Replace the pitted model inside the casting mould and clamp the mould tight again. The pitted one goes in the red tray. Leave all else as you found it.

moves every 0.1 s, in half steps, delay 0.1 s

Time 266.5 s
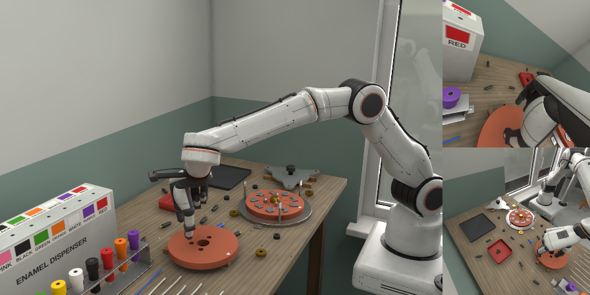C518 R478638501500600500468500595045t521521675i521612677m508562606r486557594l469556585e592554500

B479500499
hold
hold
hold
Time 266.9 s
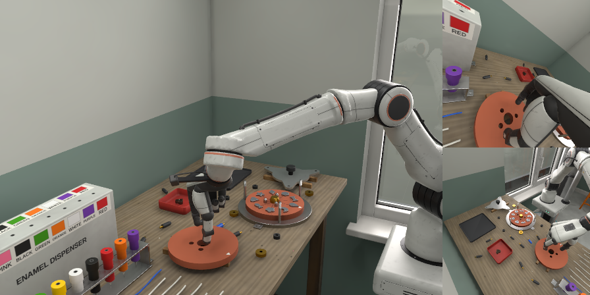C518 R484638498500600501469499595045t521521675i521612677m508562606r486557594l469556585e597554497

hold
hold
hold
hold
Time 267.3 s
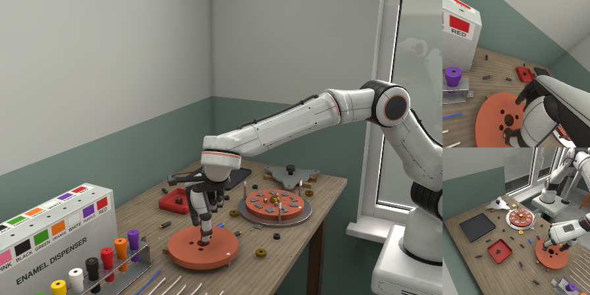C518 R484638498500600500469500595045t521521675i521612677m508562606r486557594l469556585e597554498

Rt500497501i500504499m500500501
Rt499483501i501524496m499506515r499500508l501499502
Rt499457495i504550486m497537545r497515539l502497519
Rt499442484i507559477m497592549r493564563l495529557
Rt498448476i508548475m498613525r492613545l488590554
